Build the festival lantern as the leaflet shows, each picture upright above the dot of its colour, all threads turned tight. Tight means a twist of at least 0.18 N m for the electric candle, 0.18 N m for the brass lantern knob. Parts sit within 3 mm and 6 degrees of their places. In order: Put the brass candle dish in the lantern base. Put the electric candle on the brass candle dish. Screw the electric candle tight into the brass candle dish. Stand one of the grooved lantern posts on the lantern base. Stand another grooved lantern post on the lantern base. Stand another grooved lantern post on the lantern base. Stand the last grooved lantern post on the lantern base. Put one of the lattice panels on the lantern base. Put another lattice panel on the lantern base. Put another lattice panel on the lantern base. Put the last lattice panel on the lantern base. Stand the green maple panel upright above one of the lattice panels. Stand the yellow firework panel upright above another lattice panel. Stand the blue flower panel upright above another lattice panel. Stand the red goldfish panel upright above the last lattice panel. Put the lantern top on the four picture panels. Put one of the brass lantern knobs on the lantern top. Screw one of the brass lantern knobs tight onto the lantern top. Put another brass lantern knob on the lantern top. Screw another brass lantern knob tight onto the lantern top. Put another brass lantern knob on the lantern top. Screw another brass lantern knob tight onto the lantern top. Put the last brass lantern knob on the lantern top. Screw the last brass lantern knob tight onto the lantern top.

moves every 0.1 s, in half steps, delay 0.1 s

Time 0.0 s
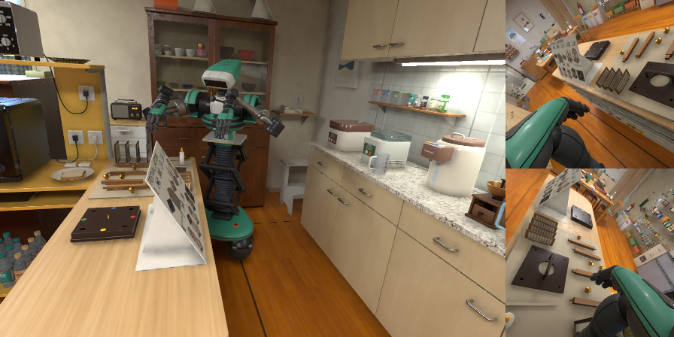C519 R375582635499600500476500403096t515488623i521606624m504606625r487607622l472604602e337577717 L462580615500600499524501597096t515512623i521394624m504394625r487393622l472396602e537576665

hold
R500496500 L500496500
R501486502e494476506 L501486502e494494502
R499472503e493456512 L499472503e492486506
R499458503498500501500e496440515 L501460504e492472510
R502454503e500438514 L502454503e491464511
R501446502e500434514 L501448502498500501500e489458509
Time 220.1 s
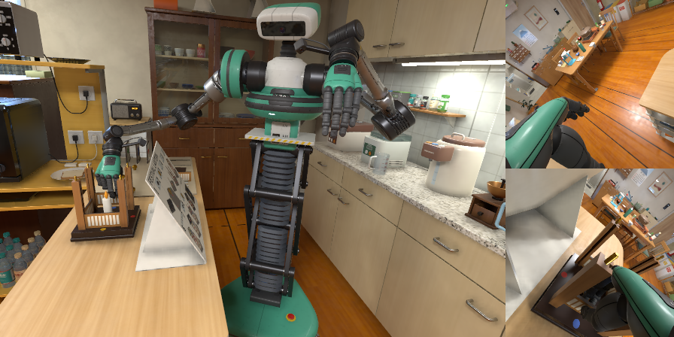C519 R383612479499600500523500403001t515537624i523553625m506553625r490543556l478542551e425554568 L541528404500600499524501597096t515512623i521394624m504394625r487393622l472396602e607530462

hold
hold
R501500502
hold
R500500500
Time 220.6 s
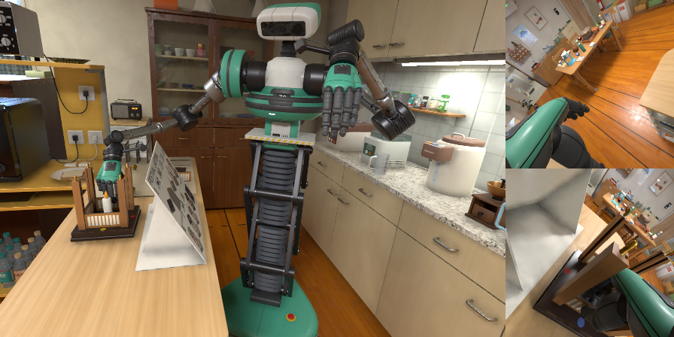C519 R383616479498600500523500403001t515537624i523553625m506553625r490543556l478542551e426555567 L541528404500600499524501597096t515512623i521394624m504394625r487393622l472396602e607530462

hold
Rt501507498i500497499m500497499
Rt500501500i500499500m500499500
Rt500499500i500501500m500501500
Rt500498500i499502500m500502500
Rt500498500i500502500m500503500
Rt500498500i500503500m500503500
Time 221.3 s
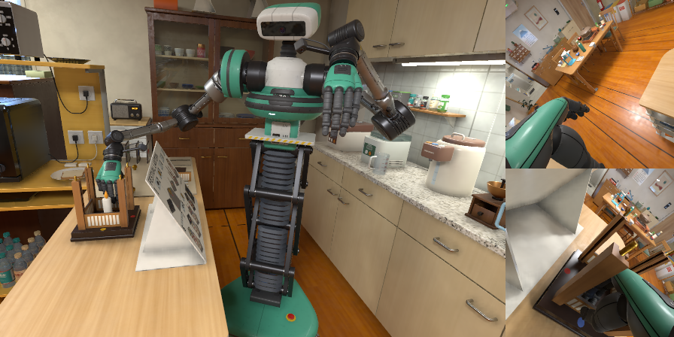C519 R383616479498600500523501403004t515535624i523554626m506555626r490543556l478542551e426555567 L541528404500600499524501597096t515512623i521394624m504394625r487393622l472396602e607530462

Rt500496500i500507500m500506500r500499502l500499501
Rt500498500r500498506l501498505
Ri500504500r500499504l500499504
Rr500497504l501498504
R500498500m500502500r500498504l500499504
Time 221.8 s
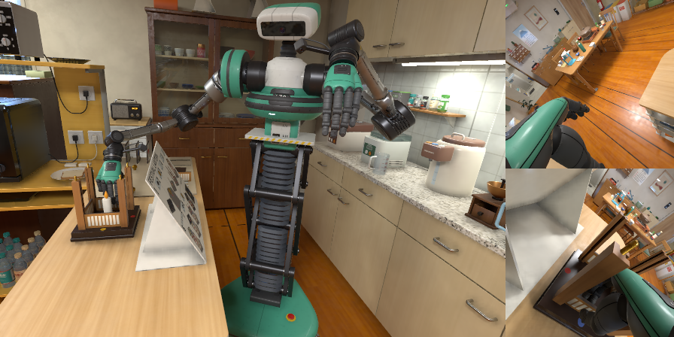C519 R383616479498600500523501403013t515532624i523561626m506560625r490541560l478540554e426555567 L541528404500600499524501597096t515512623i521394624m504394625r487393622l472396602e607530462

R499498503m500503500
R498498504l500501503
Rr500500502l501500502
Rl501500501
Rr500501501
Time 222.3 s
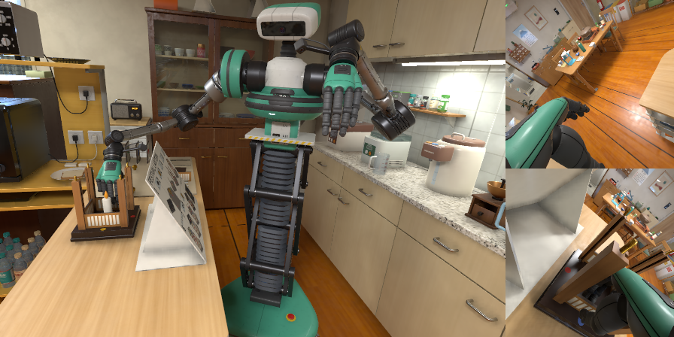C519 R383616480498600500523500403015t515532624i523561626m506562625r490540565l479539560e426555567 L541528404500600499524501597096t515512623i521394624m504394625r487393622l472396602e607530462

Rr500501501
hold
R500496500
R500472500
R500440500
R498410501m500499500
R498392501
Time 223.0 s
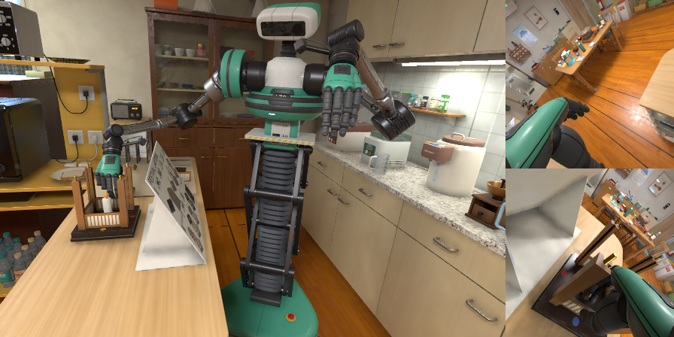C519 R383605480498600500523500403015t515532624i523561626m506563625r490540566l479539560e424552570 L541528403500600499524501597096t515512623i521394624m504394625r487393622l472396602e607530462

R499382503
R500384507t500498500i500503500m500502500
R502404535t500497500
R506432570
R509474600m500501500
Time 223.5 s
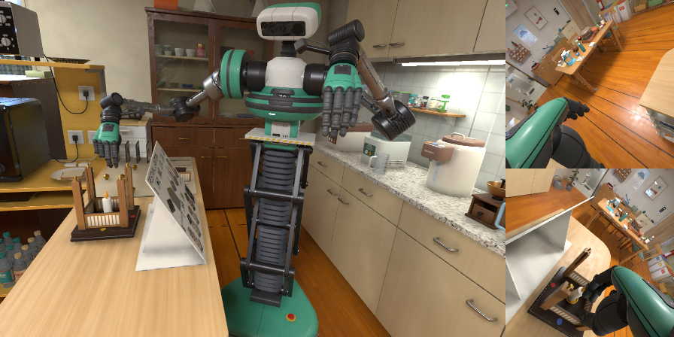C519 R383581484498600500523500403018t515530624i523564626m506564625r490540566l479539560e421546574 L541528403500600500524500597096t515512623i521394624m504394625r487393622l472396602e607530462

R511508613
R514528618
R516534617
R522534615502498499500
R528534614e573506559
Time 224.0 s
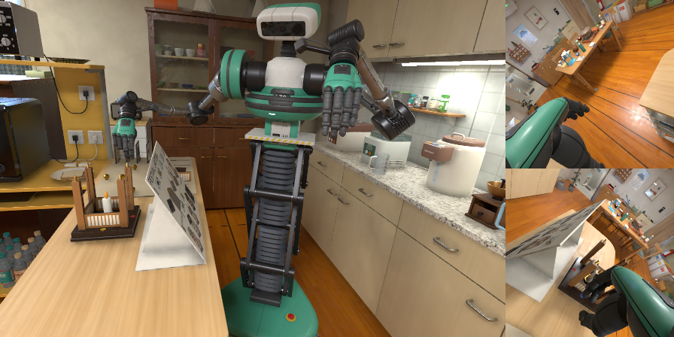C519 R387584515498600500523500403020t515529624i523564626m506564625r490540566l479539560e439552594 L541528404500600499524501597096t515512623i521394624m504394625r487393622l472396602e607530462

R536534611e578500559
R543532611
R551532605
R559532600
R566532595
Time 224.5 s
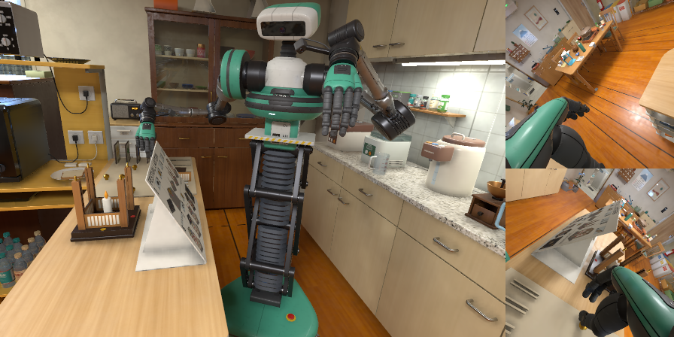C519 R398592543498600500524500403020t515529624i523564626m506564625r490540566l479539560e462552607 L541528404500600499524501597096t515512623i521394624m504394625r487393622l472396602e607530462

R569530593
R574530590
R575530587502498499500
R567542578e578470515
R553554565e552454523
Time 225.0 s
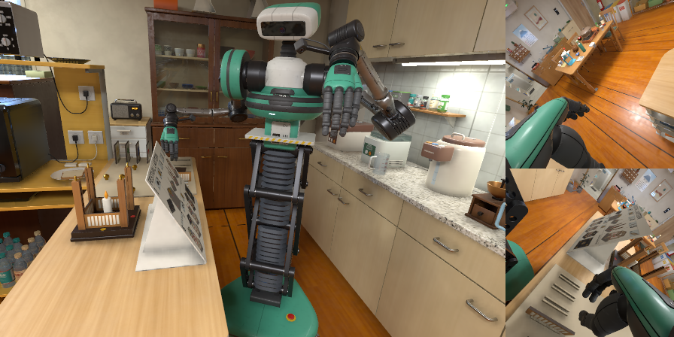C519 R416601565498600501525501403020t515529624i523564626m506564625r490540566l479539560e486547613 L542528404500600499524501597096t515512623i521394624m504394625r487393622l472396602e607530462

R532560541e520458523
R514554517e501482512
R501534502
R499514498
hold
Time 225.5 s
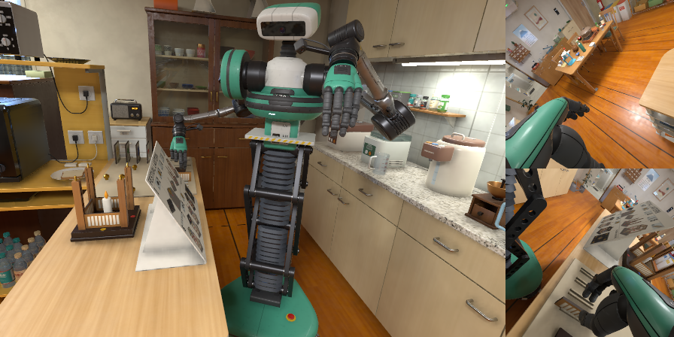C519 R420612571499600501525501403020t515529624i523564626m506564625r490540566l479539560e489542615 L541528404500600499524501597096t515512623i521394624m504394625r487393622l472396602e607530462

hold
hold
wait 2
R498498501
hold
hold
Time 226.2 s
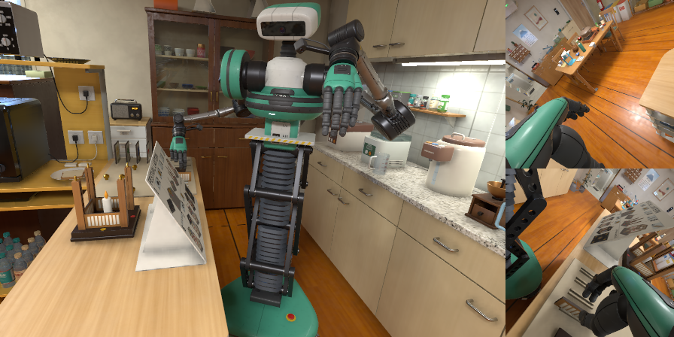C519 R420611571499600501525501403020t515529624i523564626m506564625r490540566l479539560e489542615 L541528404500600499524501597096t515512623i521394624m504394625r487393622l472396602e607530462

hold
R502522496
R504544495
R502552496
R500542500
R500524500
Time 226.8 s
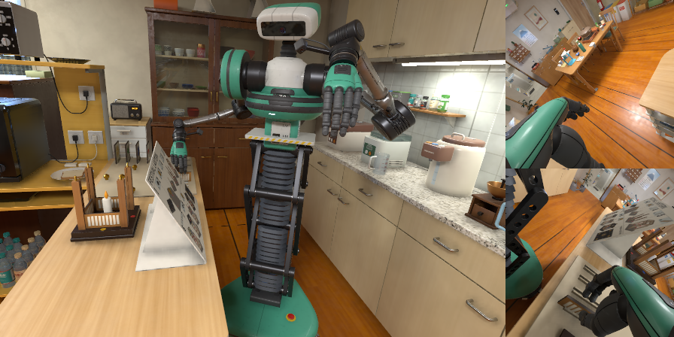C519 R421618570499600501525501403020t515529624i523564626m506564625r490540566l479539560e488545614 L541528404500600499524501597096t515512623i521394624m504394625r487393622l472396602e607530462

hold
hold
hold
R499502503500502500500
R499502506500504500500t500503500i500496500m500497500
Rt500505500i500494500m500495500
